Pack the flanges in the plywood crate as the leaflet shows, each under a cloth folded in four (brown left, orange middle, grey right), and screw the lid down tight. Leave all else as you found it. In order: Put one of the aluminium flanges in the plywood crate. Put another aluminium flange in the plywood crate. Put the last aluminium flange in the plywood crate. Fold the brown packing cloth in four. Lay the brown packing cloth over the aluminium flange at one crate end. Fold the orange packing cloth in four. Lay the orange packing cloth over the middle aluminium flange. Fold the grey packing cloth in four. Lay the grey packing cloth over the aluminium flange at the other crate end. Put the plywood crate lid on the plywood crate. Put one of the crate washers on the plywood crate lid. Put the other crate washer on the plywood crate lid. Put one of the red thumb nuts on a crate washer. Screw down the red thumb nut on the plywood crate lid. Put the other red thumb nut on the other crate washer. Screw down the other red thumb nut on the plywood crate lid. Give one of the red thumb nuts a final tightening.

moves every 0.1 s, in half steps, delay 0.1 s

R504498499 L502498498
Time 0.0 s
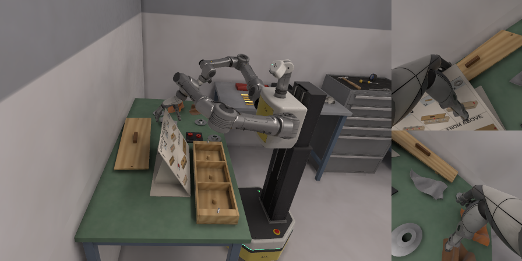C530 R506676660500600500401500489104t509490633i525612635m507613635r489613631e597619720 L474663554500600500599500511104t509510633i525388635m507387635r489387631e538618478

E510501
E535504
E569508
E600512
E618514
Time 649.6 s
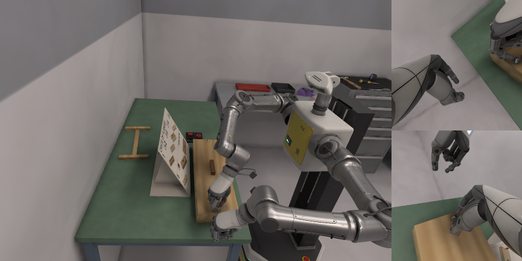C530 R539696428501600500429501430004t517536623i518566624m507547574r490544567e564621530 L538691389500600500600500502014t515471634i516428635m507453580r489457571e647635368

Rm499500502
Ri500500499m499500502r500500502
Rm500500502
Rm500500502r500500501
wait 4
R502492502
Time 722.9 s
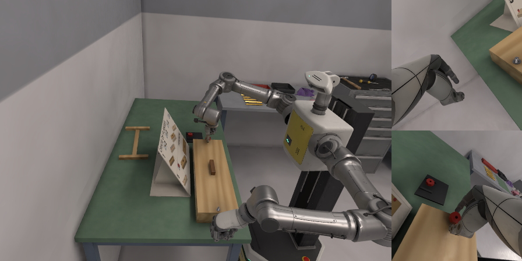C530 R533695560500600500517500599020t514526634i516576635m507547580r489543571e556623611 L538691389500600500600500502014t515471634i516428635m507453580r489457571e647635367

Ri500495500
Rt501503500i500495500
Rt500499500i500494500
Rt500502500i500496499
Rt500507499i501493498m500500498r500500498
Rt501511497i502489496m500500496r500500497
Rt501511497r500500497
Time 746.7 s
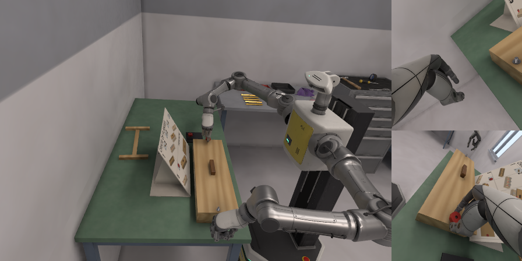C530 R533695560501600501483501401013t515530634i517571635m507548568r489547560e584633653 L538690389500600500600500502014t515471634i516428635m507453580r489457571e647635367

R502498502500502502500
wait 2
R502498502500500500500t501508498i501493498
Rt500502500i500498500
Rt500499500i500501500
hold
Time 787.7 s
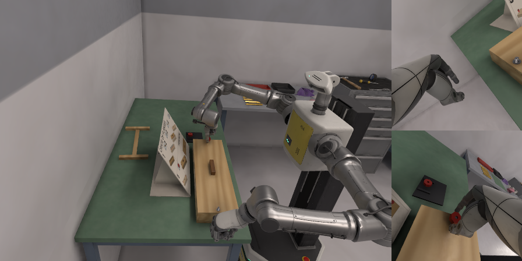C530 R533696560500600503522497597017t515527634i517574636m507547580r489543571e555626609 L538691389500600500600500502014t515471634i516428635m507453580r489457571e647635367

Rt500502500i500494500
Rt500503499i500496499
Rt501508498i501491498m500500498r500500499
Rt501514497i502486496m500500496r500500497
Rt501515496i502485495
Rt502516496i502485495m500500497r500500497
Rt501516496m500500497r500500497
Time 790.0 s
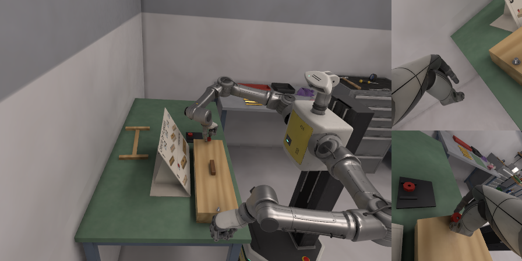C530 R533696560499600503570499571013t515531634i518571635m507549567r489547560e555631611 L538691389500600500600500502014t515471634i516428635m507453580r489457571e647635368

R502500502498580500500t501513497i501485496
R504500500498580500500t501513497
R502500500498580502500t500510497i501486496
R502500504498580502500t500510497
R504500504498580502500t500505498i501491497
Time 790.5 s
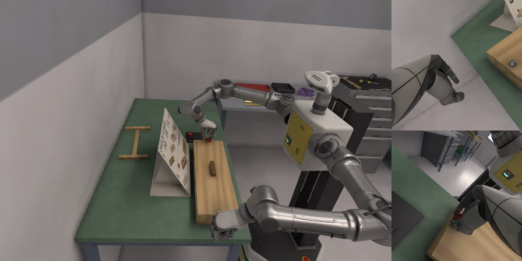C530 R533696561500600503600500505002t517538632i518564634m507549567r489547560e558637620 L538691389500600500600500502014t515471634i516428635m507453580r489457571e647635367

R504498504498580502500t499505499i501491497
R502498502498582504500t499503499
R502498502498580504500t500506499i501492498
R502498502496580502500t499505499
R504498504496580502500t499504499i500495498
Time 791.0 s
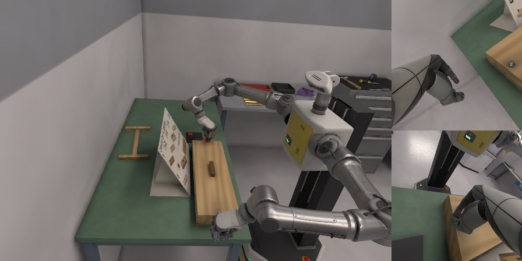C530 R533696561500600503577502436000t518544631i519558633m507549567r489547560e568639636 L538691389500600500600500502014t515471634i516428635m507453580r489457571e647635367

R504498502498578504500t499504499i500494498
R500500500500480500500t499504499
Rt499504499
Rt500505499
Rt500505498i501494498
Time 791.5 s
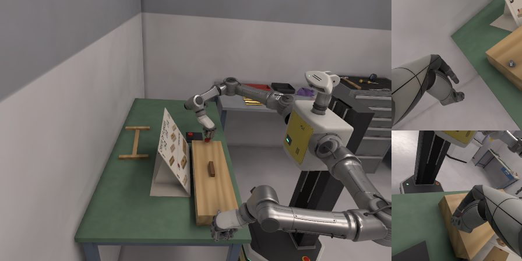C530 R533696561500600503572502431000t518544632i518557632m507549567r489547560e569639637 L537691389500600501600500502014t515471634i516428635m507453580r489457571e647635367

Rt500505498
R504498502500500500500t500504499i501495499m500500501r500499500
Rt499497500i500502500m500500502r500498503
Rt497487502i498513502m500499507r500497507
Rt497482502i498519502m500499511r500500508
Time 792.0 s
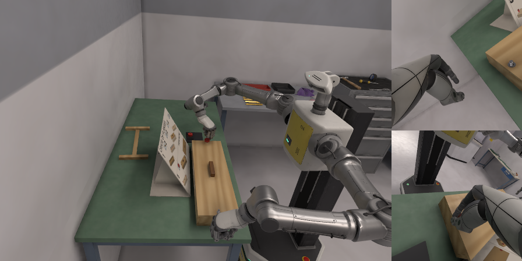C530 R533696561500600503572502430000t517540632i518559633m507548570r489545563e569639637 L538691389500600500600500502014t515471634i516428635m507453580r489457571e647635367

Ri498519502r500498507
Ri499514501r500499505
Ri499504500m500500502
Ri500499500
hold
Ri500497500
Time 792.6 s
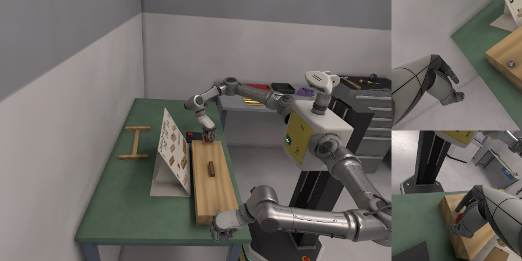C530 R533696561500600503572502431021t514525634i516577635m507547580r489543571e569639637 L538691389500600500600500502014t515471634i516428635m507453580r489457571e647635367

hold
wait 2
R502500502500482500500
R500500500500456500500
R500500498500442500500
R502500498502438498500
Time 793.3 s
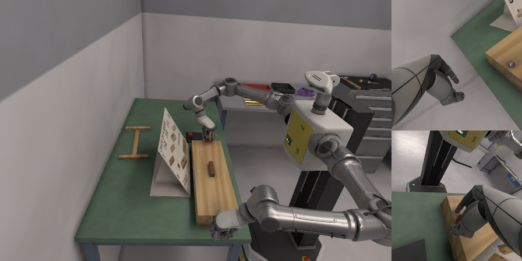C530 R533696561500600502585501447020t514525634i516576635m507547580r489543571e565640631 L538690389500600500600500502014t515471634i516428635m507453580r489457571e647635367

R504500500502436498500
R504500500502438500500
R502500500502438500500
R502500500502438498500i501500501
R502498500502438498500
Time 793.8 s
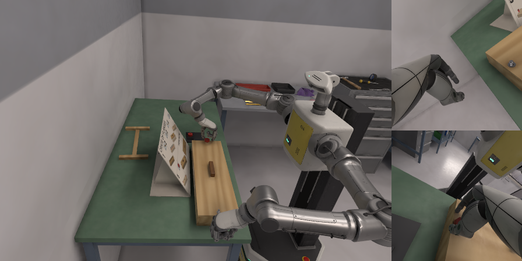C530 R534696561500600503600500502020t514525634i516576635m507547580r489543571e558638620 L538691389500600500600500502014t515471634i516428635m507453580r489457571e647635367

R502498498502456500500
R504498498500480500500i499500499
R504498500500500500500
Rt500500501
R502498500
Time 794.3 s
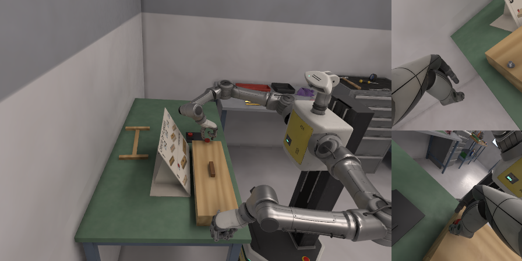C530 R533696561500600503597499525020t514525634i516576635m507547580r489543571e557638617 L538691389500600500600500502014t515471634i516428635m507453580r489457571e647635367

hold
hold
R502500500500516500500e502488502
R504500500500532502500e504476506
R504500500500540502500e507474512
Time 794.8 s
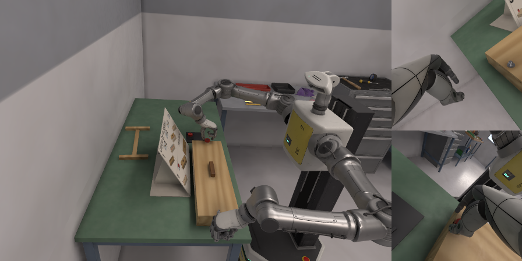C530 R533696561500600504599500514020t514525635i516576635m507547580r489543571e558635618 L538691389500600500600500502014t515471634i516428635m507453580r489457571e647635367

R502498502498540502500t500499499
R500498504498540500500
R500500504498536500500
R502500502498522500500
Rt500501500
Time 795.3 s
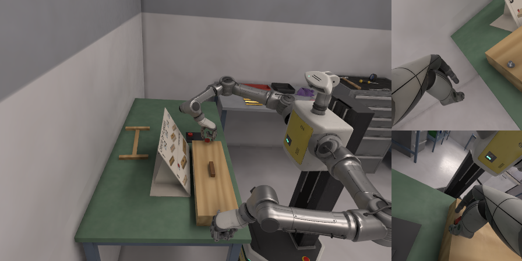C530 R533696561500600503598500482021t514524634i516576635m507547580r489543571e560634623 L538690389500600500600500502014t515471634i516428635m507453580r489457571e647635367

hold
hold
hold
Rt500504500i500496500
hold
hold
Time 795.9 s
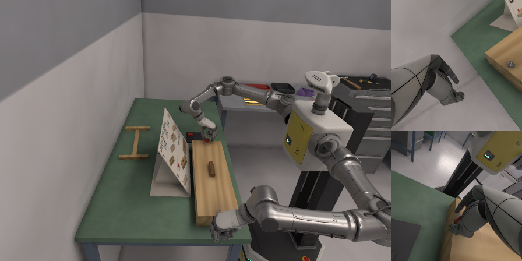C530 R533696561500600503598500482016t515528634i516573635m507547580r489543571e561634624 L538691389500600500600500502014t515471634i516428635m507453580r489457571e647635367

Rt500503500i500496500
Rt500503500
Ri500496500
Rt500503500i500496500
Rt500503500i500496500
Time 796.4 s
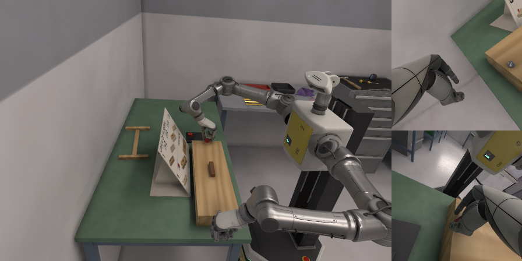C530 R533696561500600503598500482010t516532634i516568635m507547580r489543571e561634624 L538691389500600500600500502014t515471634i516428635m507453580r489457571e647635367

Rt500503500i500496500
Rt500503500i500496500
Rt501503500i501496500
Rt501504500i501496500
Ri501496500
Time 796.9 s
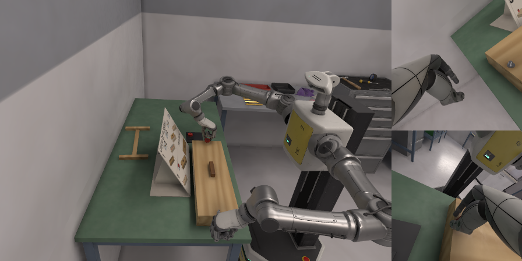C530 R533696561500600503598500482002t516536634i517562635m507547580r489543571e561634624 L538691389500600500600500502014t515471634i516428635m507453580r489457571e647635367

Rt500504500i500496500
Rt501504500i500496500
Rt501504500i500496500
Rt501505500i501496500
Rt501505500
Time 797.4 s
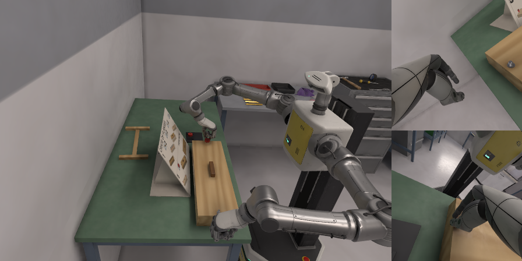C530 R533696561500600503598500482000t517540635i518557636m507547580r489543571e561634624 L538691389500600500600500502014t515471634i516428635m507453580r489457571e647635367

Rt501505500i500498500
Rt500503499i500497499
Rt501508497i501492497m500500499r500500499
Rt501512496i501490496m500500496r500500497
Rt501509498i501496499
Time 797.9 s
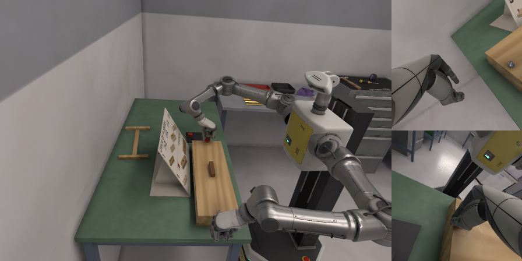C530 R533696561500600503598500482000t517541635i518552635m507547578r489544570e561634624 L538691389500600500600500502014t515471634i516428635m507453580r489457571e647635367

Rt501509498m500500497r500500497
Rt501506499i500501500
Rt501506499i500498500m500500501r500500501
Rt501505499i500499500m500500502
Rt501506498m500500503r500500502
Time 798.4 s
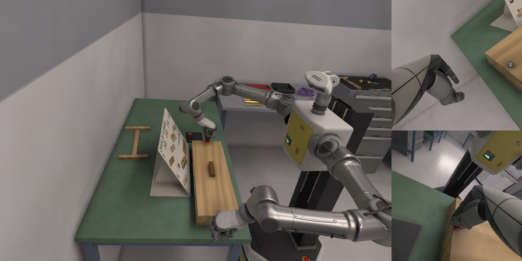C530 R533696561500600503598500482000t517542635i518555636m507547577r489543569e561634624 L538691389500600500600500502014t515471634i516428635m507453580r489457571e647635367

Rt502515495i502488496m500500499r500501498
Rt502516495i502486495m500500497r500500497
Rt502515495r500500497
Rt501503499i499500500m500500497r500501497
Rt501502499i500501500m500500501r500500501
